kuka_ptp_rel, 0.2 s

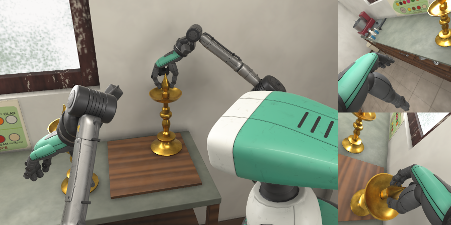R joints 145 78 -95 83 97 -88 -4, 527 -465 1085, -2 0 -100, 98 19 -2, 29, tips 14 25 124, 24 69 125, 6 70 125, -10 40 65, -21 39 59. L joints 117 36 -52 100 72 -114 53, 520 133 1137, 0 0 -100, -100 0 0, 96, tips 15 12 123, 21 -106 124, 4 -106 125, -13 -107 122, -28 -104 102. Torso joints 138. Base. Camera 143 514 1568, 31 -81 -50, -94 -35 -1

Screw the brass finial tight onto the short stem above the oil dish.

R: PTP_REL {A1 2.90, A2 -0.98, A3 -3.13, A4 6.23, A5 -12.78, A6 -4.03, A7 25.99}
R: GRIP(13.4)
R: SET_thumb({thumb_x 1.6, thumb_y 6.0, thumb_z -1.3})
R: SET_index({index_x 0.1, index_y -2.6, index_z 0.1})
R: SET_middle({middle_x 0.1, middle_y -3.8, middle_z -0.9})
R: SET_ring({ring_x 0.0, ring_y -1.0, ring_z -0.8})
R: SET_little({little_x 0.0, little_y -1.0, little_z -1.0})
L: PTP_REL {A1 0.06, A2 -0.04, A3 -0.01, A4 -0.16, A5 -0.03, A6 0.02, A7 -0.11}
